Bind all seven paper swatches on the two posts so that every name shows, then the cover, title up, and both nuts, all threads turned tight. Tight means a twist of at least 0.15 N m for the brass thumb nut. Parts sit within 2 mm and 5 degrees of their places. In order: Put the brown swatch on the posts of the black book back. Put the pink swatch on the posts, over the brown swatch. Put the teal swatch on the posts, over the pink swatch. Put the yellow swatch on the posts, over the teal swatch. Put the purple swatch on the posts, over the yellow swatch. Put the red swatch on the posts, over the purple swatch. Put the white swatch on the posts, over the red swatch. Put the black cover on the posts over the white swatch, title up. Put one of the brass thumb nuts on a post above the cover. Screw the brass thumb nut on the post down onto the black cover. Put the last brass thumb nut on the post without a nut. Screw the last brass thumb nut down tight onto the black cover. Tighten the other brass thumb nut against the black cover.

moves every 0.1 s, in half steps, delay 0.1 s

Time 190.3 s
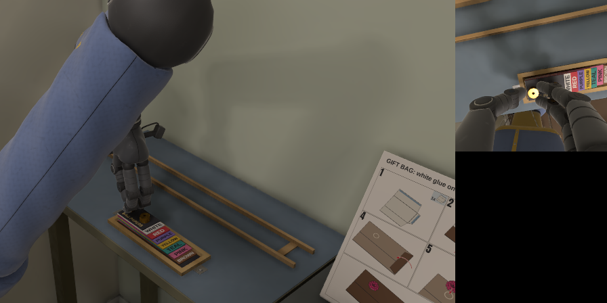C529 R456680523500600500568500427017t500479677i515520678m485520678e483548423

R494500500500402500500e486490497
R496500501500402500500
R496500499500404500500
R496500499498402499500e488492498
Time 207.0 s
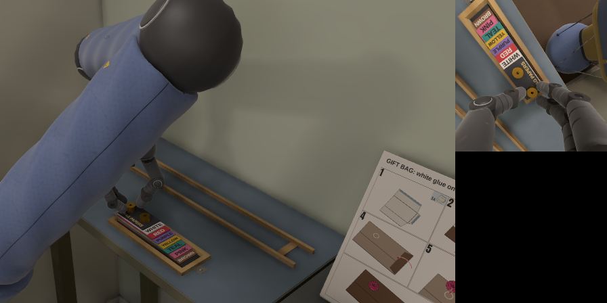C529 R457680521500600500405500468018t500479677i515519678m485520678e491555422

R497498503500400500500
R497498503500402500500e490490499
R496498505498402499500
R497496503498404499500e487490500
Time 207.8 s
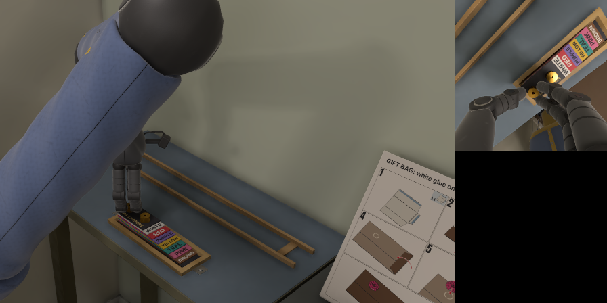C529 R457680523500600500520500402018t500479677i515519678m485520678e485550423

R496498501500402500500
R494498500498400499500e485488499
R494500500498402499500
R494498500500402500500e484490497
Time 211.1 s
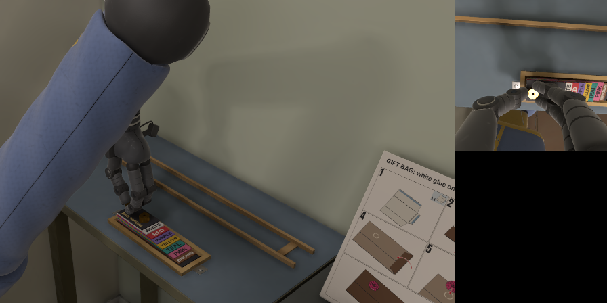C529 R456680523500600500559500420009t500484676i515512678m485519678e484549423

R500498500500598500500e517514500
R500498500501598498500
R500498500501600498500e515512499
R501498498500598500500
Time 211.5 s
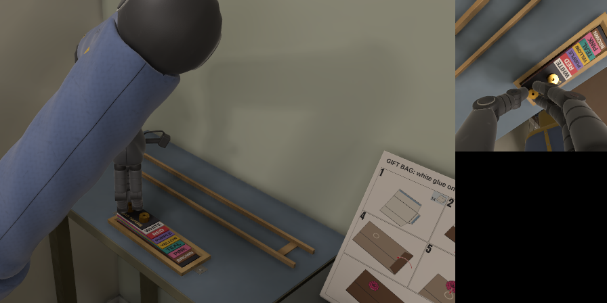C529 R457680523500600500491500400009t500484676i515512678m485519678e487551423

R499498497500598500500e516514497
R499498497500598500500
R498496499501598498500e514510496
R498498499501598498500
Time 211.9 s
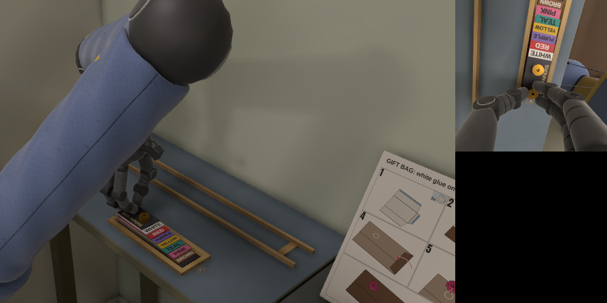C529 R458680522500600500427500431009t500484676i515512678m485519678e490554422

R496498499500598500500e516512497
R497498497502598501500
R494498498502598501500e514512496
R494498498500598500500
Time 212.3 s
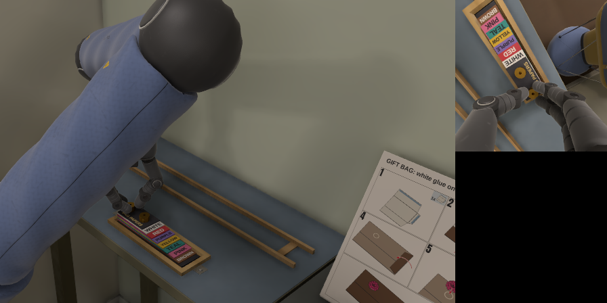C529 R457680521500600500400500497009t500484676i515512678m485519678e493556422

R494498498500598500500e512512502
R496500499500598500500
R494498500500598500500e513512500
R494498500500600500500
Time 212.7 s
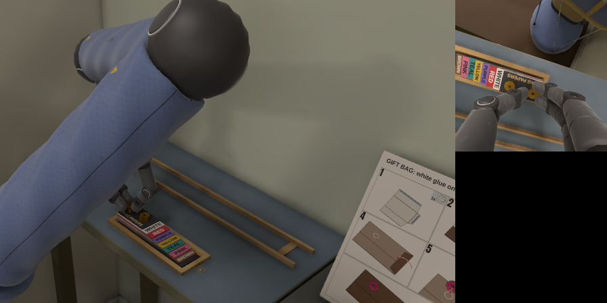C529 R457680521500600500423500564008t500484676i515512678m485519678e495558422

R496498501501600498500e511510499
R495498502503598499500
R493498502502598501500e513512500
R495500502500598500500
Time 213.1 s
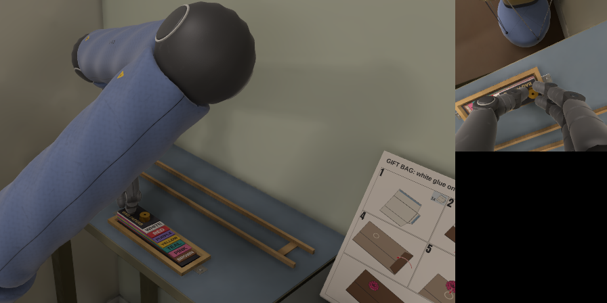C529 R456680521500600500485500599008t500484676i515512678m485519678e497560423

R495500502500598500500e511512504
R497498503500584500500
R497498501500546500500
Ri500499500m500495498
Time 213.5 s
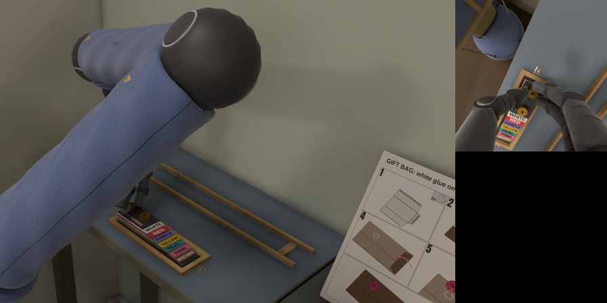C529 R456680521500600499540501592008t500484676i515511678m485519678e499562424

hold
hold
Rt500503499m500497499
Rt500501500i500499500m500499500
Rt500499500i500501500m500502500
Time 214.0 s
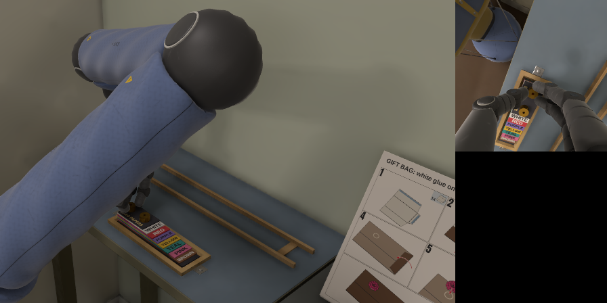C529 R456680521500600499540501592009t500484677i515512678m485518678e499562424

Rt500497500i500503500m500503500
Rt500497500i500504500m500504500
Rm500502500
Rm500499500
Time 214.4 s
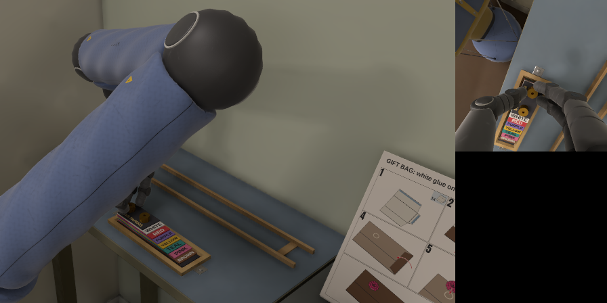C529 R456680521500600499540501592015t500480677i515515678m485522678e499562424

Rt500499500i500504500
R497498501501486498500i500504500m500498500
R498496499500448500500e496494492
R498496499500416500500
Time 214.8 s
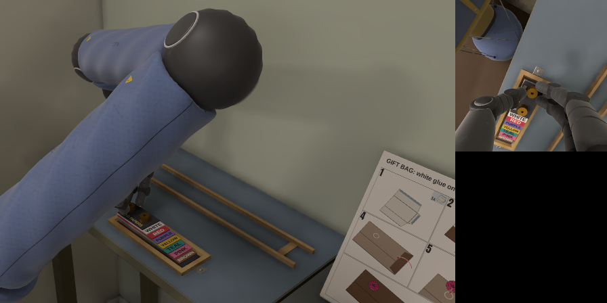C529 R456680521500600500525500597017t500480677i515519678m485520678e498562424

R500496500500404500500e491492489
R501498498498404499500
R500496500498402499500e490490492
R500496500500400500500
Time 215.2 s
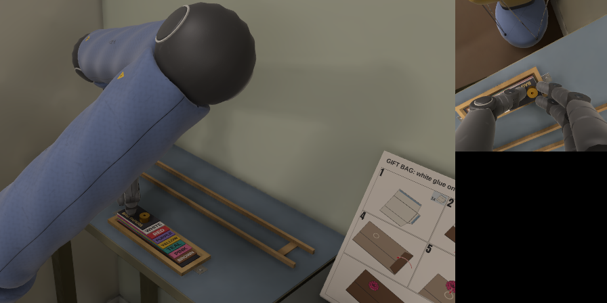C529 R456680521500600500455500589017t500480677i515519678m485520678e496559423

R502496501500402500500e492490493
R502498501498402499500
R499498502498402499500e490490499
R499498504500402500500
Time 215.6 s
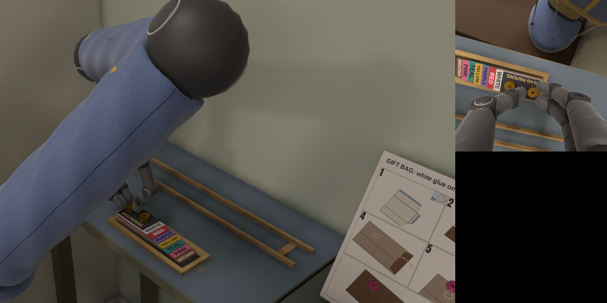C529 R457680521500600500407500537017t500480677i515519678m485520678e494557422

R499496504500402500500e491492497
R499498502498402499500
R499498504498402499500e487490500
R498498506500402500500
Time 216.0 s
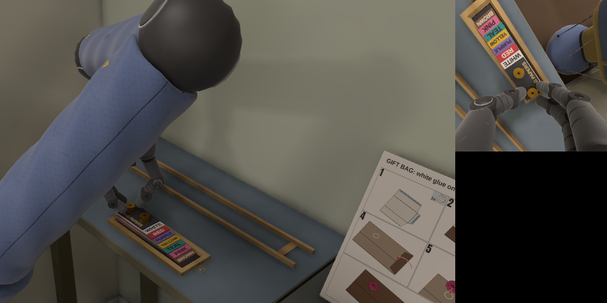C529 R457680522500600500406500466017t500480677i515519678m485520678e491555422

R499498504500402500500e488490498
R497498503500404500500
R496498505500402500500e487488500
R496498505500400500500
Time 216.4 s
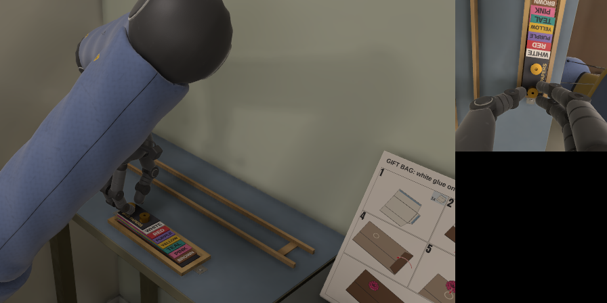C529 R457680523499600500452500412017t500480677i515519678m485520678e488553422

R495498502501402498500
R495498502500404500500e488490498
R496498501498402499500
R495496502498402499500e485488499
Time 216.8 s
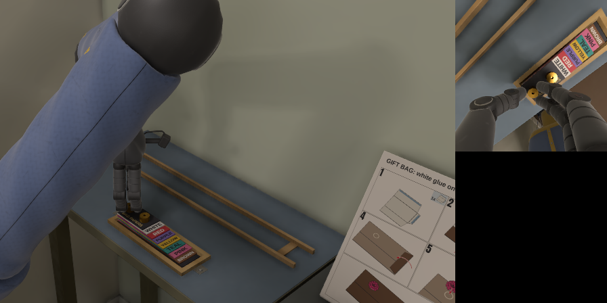C529 R457680523500600500522500402017t500480677i515519678m485520678e485550423

R493498502500402500500
R494498500500402500500e487490495
R496498499500400500500
R494498500500402500500e486490497
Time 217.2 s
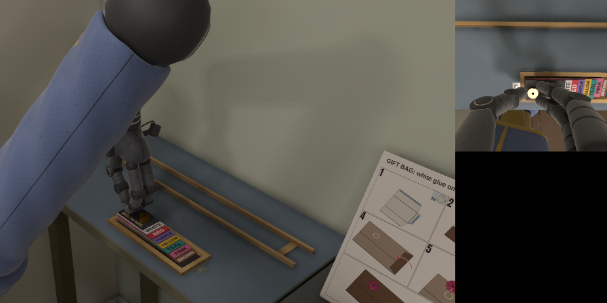C529 R456680523500600500581500441017t500480677i515519678m485520678e482548423

R494500500498402499500
R494500498498402499500e485490499
R496500499500402500500
R497498497500402500500e487492494
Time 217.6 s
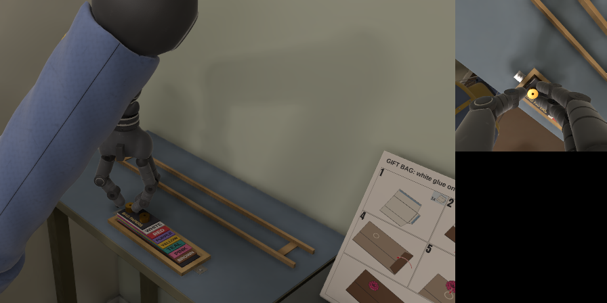C529 R456680523500600500600500509017t500480677i515519678m485520678e479545423

R497498497498402499500
R497500497498410499500e486490497
R496500499500446500500
R498498499500480500500
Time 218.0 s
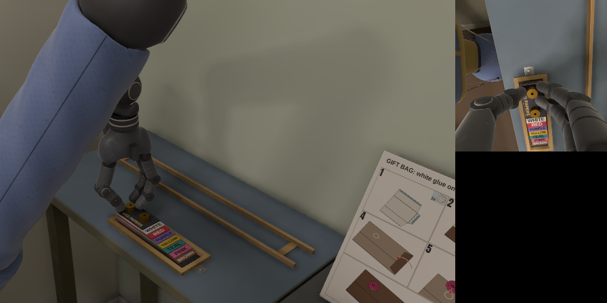C529 R455680522500600500577500564017t500480677i515519678m485520678e476543422

hold
R497498501
Rt500505500i500495500m500495500
hold
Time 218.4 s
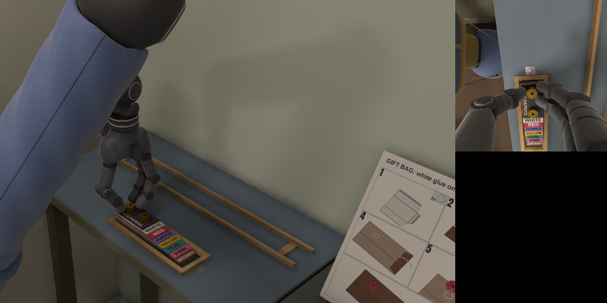C529 R456680522500600500576500565016t500480677i515519678m485519678e476543422

R496500501t500505500i500495500m500495500
Rt500500499i500495500m500501500
Ri500495500m500500499
Ri500495500
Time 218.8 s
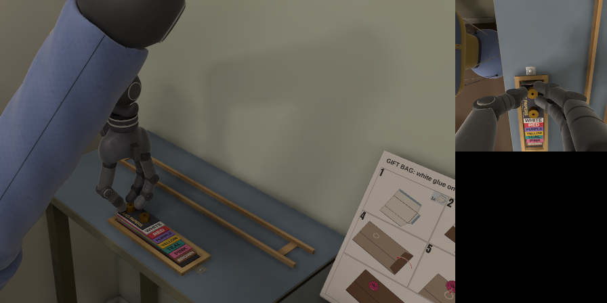C529 R455680522500600500576500565011t500482677i515512678m485519678e476543422

Ri500498500
Rt500503499i500499499m500497499
R498498499t500504499i500499499
hold
R497498501500510500500i500498499
R497498503500544500500
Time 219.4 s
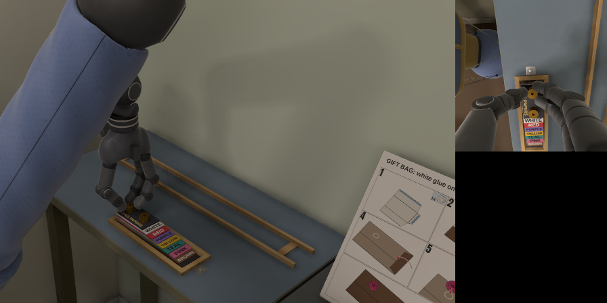C529 R455680522500600500578500563009t500483676i515511678m485518678e476544422

R499498504500578500500e516510501
R499498504500596500500
R499498504502598501500t500504499m500497499e516512501
R499498504503598499500i500498499m500496499
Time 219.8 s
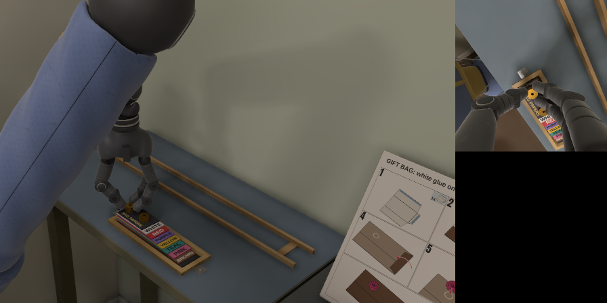C529 R456681523500600500600500504009t500483676i515511678m485518678e479546423

R499498502501598498500
R499500502500600500500i500497499e518514502
R501498503500598500500t500504498
R501498503501598498500e517512500
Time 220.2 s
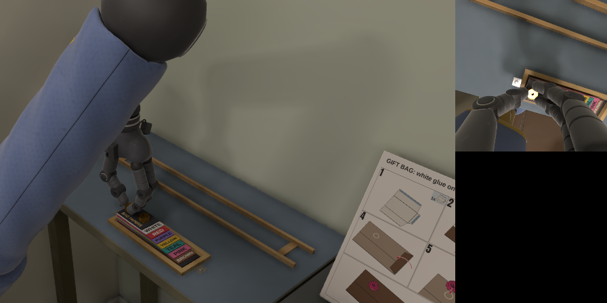C529 R456680523500600500578500437008t500483676i515511678m485518678e482548423

R499498502503600499500
R499498502502600501500e518514498
R500498500500598500500
R500498500500598500500t500503499m500495499e515512499
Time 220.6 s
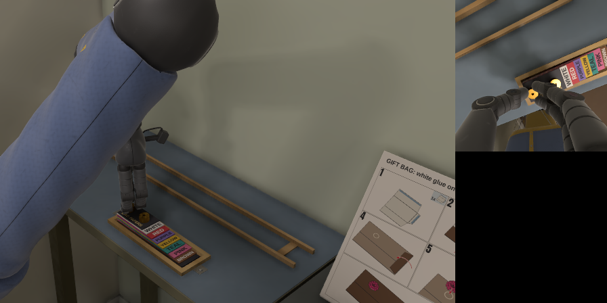C529 R457680523500600500516500401008t500484676i515510678m485518678e486550423

R500500500500598500500
R500498500501598498500e518514498
R498498499501598498500e516512497
R499498497503598499500
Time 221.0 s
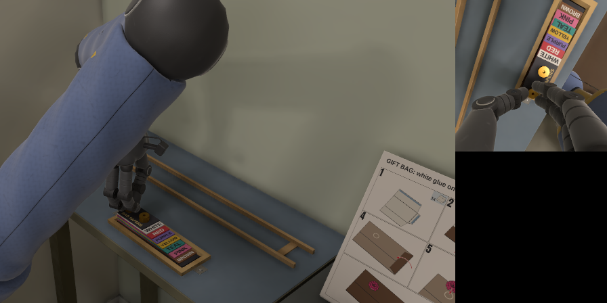C529 R457680522500600500447500415008t500484676i515510678m485518678e489553423

R499500497502598501500m500495498e516514495
R498500499500598500500
R496498499500598500500e515512501
R496500499500598500500
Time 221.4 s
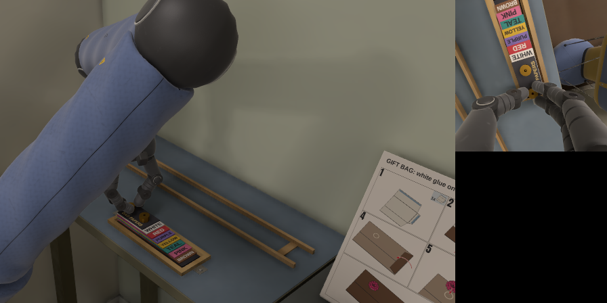C529 R457680522500600500404500472007t500484676i515510678m485518678e492555422

R496500499500598500500e514512496
R496498499500598500500
R494498498501598498500e513512498
R496500501501600498500e513510498
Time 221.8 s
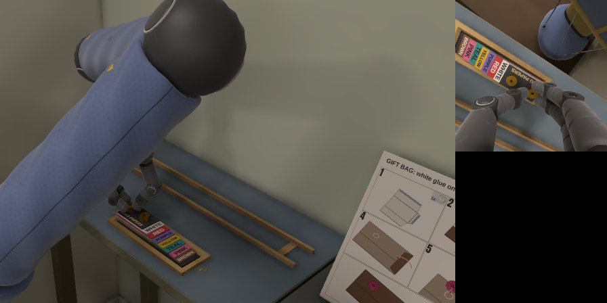C529 R457680521500600500410500543007t500484676i515510678m485518678e494558422

R496500501502600501500
R494498500502598501500e515514499
R496500501500598500500
R495500502500598500500e509510503
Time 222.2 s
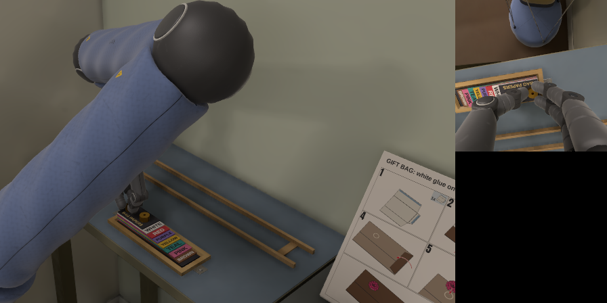C529 R456680521500600500461500592007t500484676i515510677m485517678e497560423

R495500502500600500500
R496498501501598498500e512512502
R495500502503592499500e512510502
R497498503502562501500
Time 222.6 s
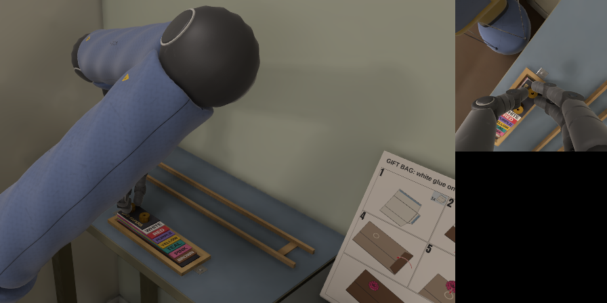C529 R456681521500600500531500595007t500484676i515509677m485517678e498562424

R497498501500524500500
Ri500500499m500497499
hold
R497498501500500500500i500499500
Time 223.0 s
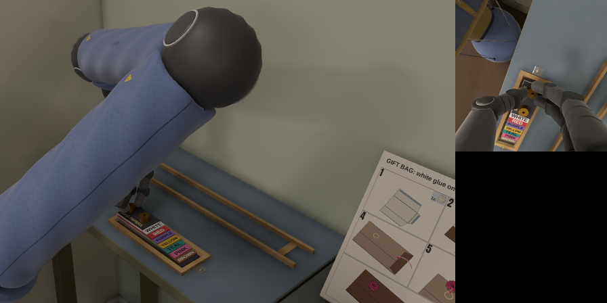C529 R456680521500600500541500591007t500484676i515510677m485517678e499562424

Rt500501500i500500501m500499500
Rt500499500m500501500
Rt500498500i500502500m500502500
Rt500497500i500504500m500503500
Rm500503500
Rm500502500
Ri500504500m500499500
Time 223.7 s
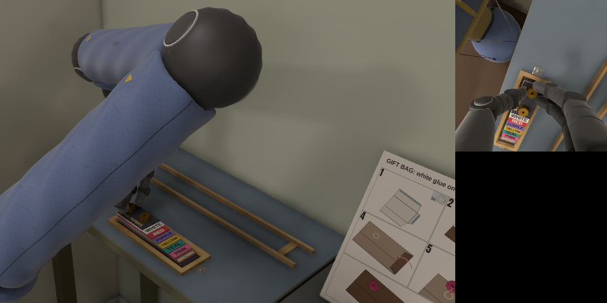C529 R456680522500600500541500591014t500480676i515513678m485520678e499562424

R498498499500496500500i500506500m500499500
R498498499500464500500
R498498499500426500500t500499500e494494492
R500496500500406500500
R501496498498402499500e490490492
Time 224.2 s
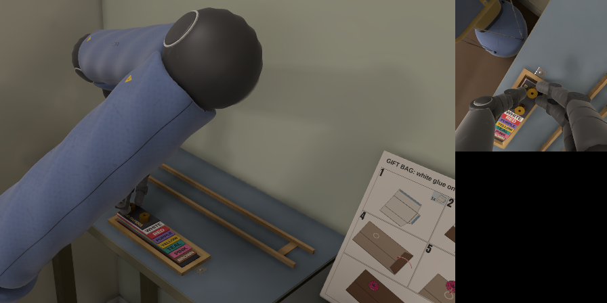C529 R456680521500600500506500600017t500480676i515519678m485519678e498561423

R501496498498402499500
R500496500498400499500e489492494
R499496502500402500500
R499498502500402500500e491490495
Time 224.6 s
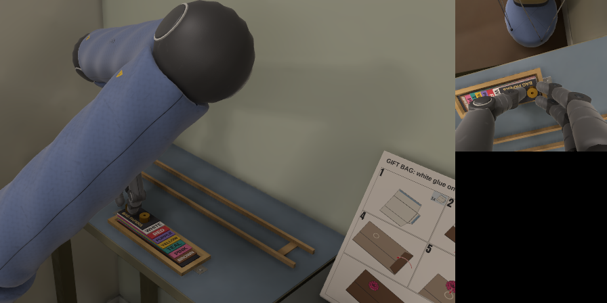C529 R456680521500600500438500579017t500479676i515519678m485519678e495559422

R502498501498402499500
R501498503498402499500e490490499
R499498504500402500500
R499498504500402500500e489492496
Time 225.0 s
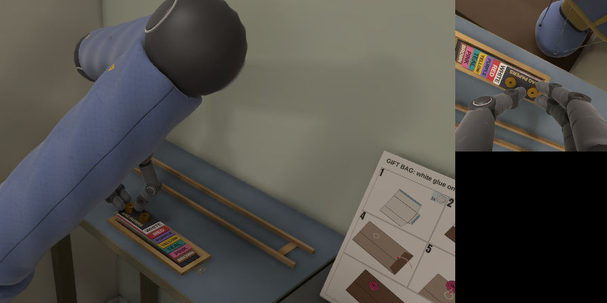C529 R457680521500600500402500518017t500479676i515519678m485519678e493557422

R499498502500402500500
R499498504500404500500e489490501
R499498504500404500500
R496498505499402497500e487488502
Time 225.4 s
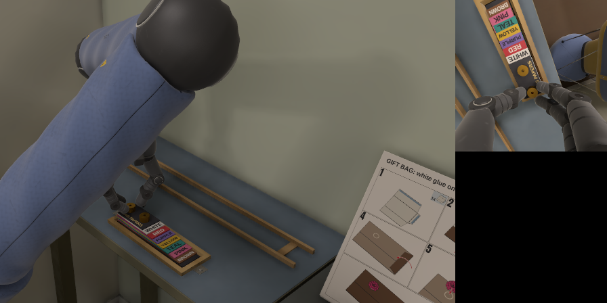C529 R457680522499600500414499449017t500479676i515519678m485519678e490554422

R496498505501402498500
R494496504500402500500e487490500
R497496501498400499500
R496498501498400499500e485488501
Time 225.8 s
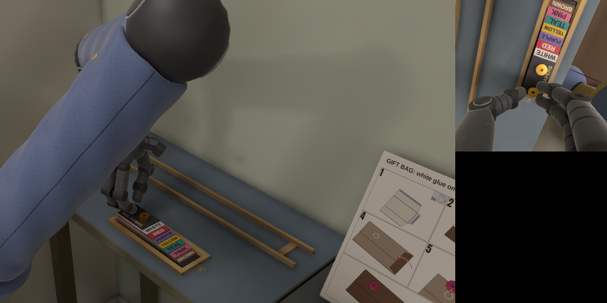C529 R457680523500600500470500405017t500479676i515519678m485519678e487551423

R495500502500402500500
R495498502500404500500e488490498
R495498502500402500500
R493498502500402500500e485490499
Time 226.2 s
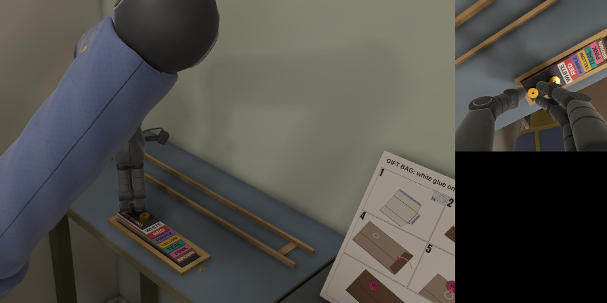C529 R457680523500600500541500409017t500479676i515519678m485519678e484549423

R494498500498402499500
R494498498498402499500e486490497
R496498501500402500500
R496500499500402500500e487490495
